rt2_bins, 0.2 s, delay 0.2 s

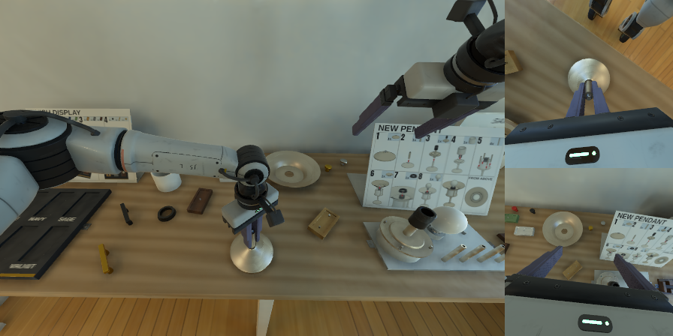R 533 -311 343, 57 -5 -82, -10 -100 0, 128. L 422 2 68, 0 0 -100, -63 77 0, 17. Base. Head 0 39. Camera 155 0 537, 78 0 -63, 0 -100 0

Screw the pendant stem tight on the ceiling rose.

0 128 128 128 128 128 128 0 128 128 128 128 126 43 255 128 128 128 128 128
